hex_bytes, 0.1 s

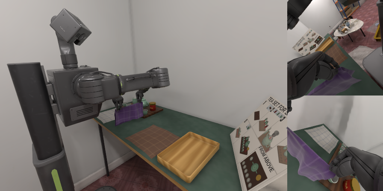R -50 325 994, 0 100 0, -66 0 75, 0, tips 16 35 103, 21 43 106, 5 38 105, -9 36 47, -18 35 42. L -203 325 862, 0 100 0, -66 0 76, 0, tips 12 -44 100, 21 -48 106, 2 -46 105, -9 -36 47, -18 -35 43. Base. Camera 483, -2 27 96, 100 6 0

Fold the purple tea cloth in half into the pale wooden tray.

7FA7E17E1800800800FFF8008008008008008008008008008008008008008008007EA7DF7E6800800800FFF800800800800800800800800800800800800800800800800800800
